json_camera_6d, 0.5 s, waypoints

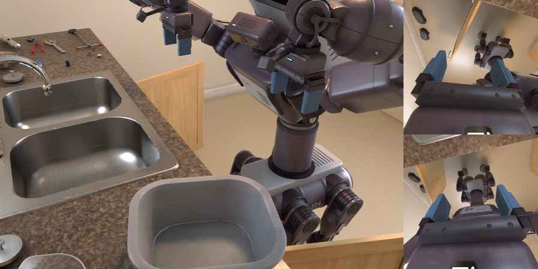R -73 -266 1154, 0 85 53, -44 -48 76, 94. L 195 -81 815, -2 84 54, -47 -48 74, 90. Camera 671, 0 -85 -53
{"right": {"position": [-0.073, -0.266, 1.154], "rotation": [-0.896, 0.236, -0.377, -0.445, -0.477, 0.758], "gripper": 0.094}, "left": {"position": [0.195, -0.081, 0.815], "rotation": [-0.881, 0.239, -0.409, -0.473, -0.480, 0.739], "gripper": 0.090}}

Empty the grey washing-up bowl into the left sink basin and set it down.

{"right": {"position": [-0.073, -0.266, 1.154], "rotation": [-0.896, 0.235, -0.378, -0.445, -0.477, 0.758], "gripper": 0.094}, "left": {"position": [0.195, -0.013, 0.787], "rotation": [-0.690, 0.316, -0.652, -0.705, -0.497, 0.505], "gripper": 0.083}}
